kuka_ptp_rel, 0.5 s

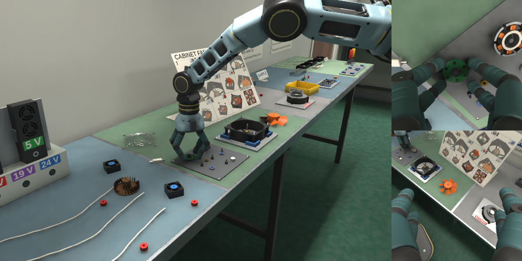R joints 49 75 -24 135 97 -62 89, 432 -145 347, 50 63 -60, 82 -56 9, 112, tips 19 -66 131, 19 66 131, -19 66 131, -19 -66 131. L joints -66 133 7 64 -33 49 -129, 480 531 25, 0 0 -100, -34 -94 0, 30, tips 19 23 131, 19 -23 131, -19 -23 131, -19 23 131. Torso joints 740. Base. Camera -218 1015 462, 74 -54 -39, -59 -81 0

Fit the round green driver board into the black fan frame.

R: PTP_REL {A1 0.11, A2 -0.08, A3 -0.01, A4 -0.02, A5 -0.01, A6 -0.11, A7 0.06}
L: PTP_REL {A1 -0.10, A2 0.88, A3 -1.36, A4 -0.56, A5 2.30, A6 -0.08, A7 -0.15}
L: GRIP(13.0)
L: SET_thumb({thumb_x 0.0, thumb_y -9.1, thumb_z 0.0})
L: SET_index({index_x 0.0, index_y 8.6, index_z 0.4})
L: SET_middle({middle_x 0.0, middle_y 8.6, middle_z 0.4})
L: SET_ring({ring_x 0.0, ring_y -8.6, ring_z 0.4})
